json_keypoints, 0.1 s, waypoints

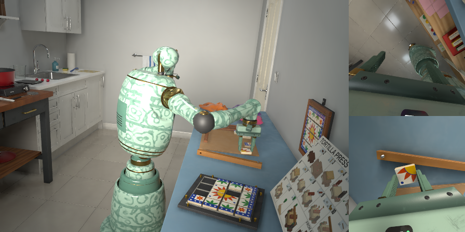R 359 -519 71, 1 0 -100, -88 47 -1, 49. L 320 340 166, 0 0 -100, 0 -100 0, 110. Base. Camera -559 -1510 569, 44 86 -26, 90 -44 7
{"right": {"points": [358.4, -518.8, 191.0, 389.5, -535.1, 71.2, 328.9, -502.4, 70.8]}, "left": {"points": [319.8, 339.5, 285.7, 320.0, 274.6, 165.7, 319.8, 404.6, 165.7]}, "base": [0.0, 0.0, 0.000]}

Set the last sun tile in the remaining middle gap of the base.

{"right": {"points": [304.4, -570.9, 190.3, 329.5, -586.9, 70.3, 279.3, -555.8, 70.2]}, "left": {"points": [319.8, 339.7, 286.0, 319.8, 274.6, 166.0, 319.7, 404.6, 165.9]}, "base": [0.4, 0.7, 0.000]}
